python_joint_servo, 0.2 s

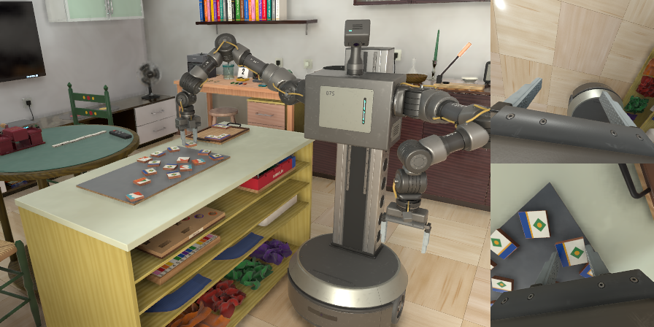R joints 1 121 -45 99 -42 25 28, 263 -710 794, 0 0 -100, -93 37 0, 49. L joints 94 48 -111 108 -72 -3 149, 480 344 685, 0 0 -100, 0 -100 0, 110. Torso joints 552. Base. Camera 1676 592 1375, -77 -54 -34, -56 83 -3
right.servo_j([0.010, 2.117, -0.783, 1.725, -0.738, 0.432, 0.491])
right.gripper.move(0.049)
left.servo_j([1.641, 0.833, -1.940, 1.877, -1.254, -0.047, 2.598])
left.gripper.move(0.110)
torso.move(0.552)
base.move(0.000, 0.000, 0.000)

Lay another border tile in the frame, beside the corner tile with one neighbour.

right.servo_j([0.157, 2.151, -0.982, 1.725, -0.714, 0.455, 0.524])
right.gripper.move(0.040)
